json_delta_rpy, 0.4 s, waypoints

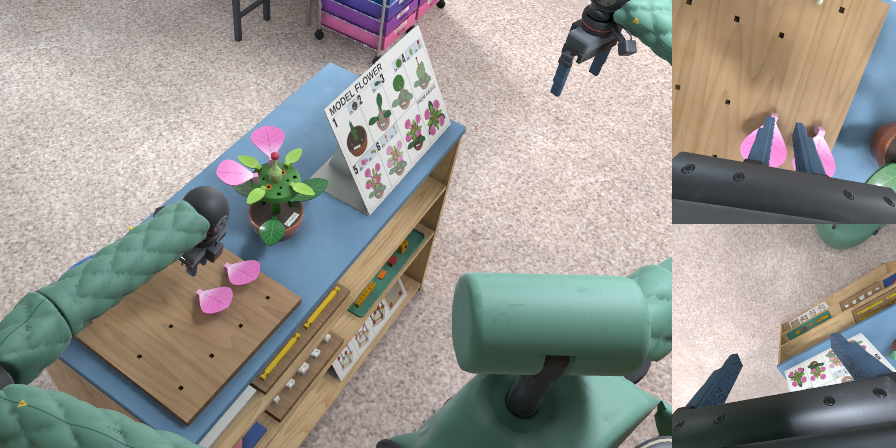R 493 -650 429, 0 0 -100, 0 100 0, 110. L 734 124 122, 20 9 -98, 37 -93 -1, 24. Camera -77 450 1293, 48 -42 -77, -60 -80 5

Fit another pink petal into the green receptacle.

{"right": {"position": {"x": 0.6, "y": -0.9, "z": -0.6}}, "left": {"position": {"x": -6.2, "y": 11.9, "z": -55.5}, "rotation": {"roll": -0.2, "pitch": -0.1, "yaw": -4.5}}}
